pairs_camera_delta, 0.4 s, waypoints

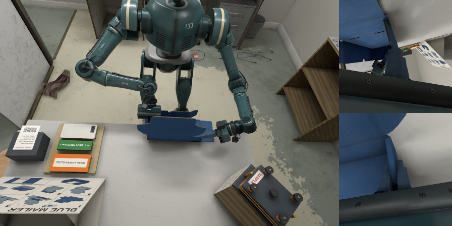R -105 80 940, -8 96 28, -99 -6 -9, 8. L 164 112 908, -89 28 36, -16 53 -83, 0. Base. Camera 1687, 10 -52 -85

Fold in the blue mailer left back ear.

R: position x=-2 y=+2 z=+2 rotation rx=-0.1 ry=+0.0 rz=+0.3 grip=-4 | L: position x=+8 y=+4 z=-1 rotation rx=-34.2 ry=+15.5 rz=+2.2 | base forward=+0 left=+0 turn_left=+0.0
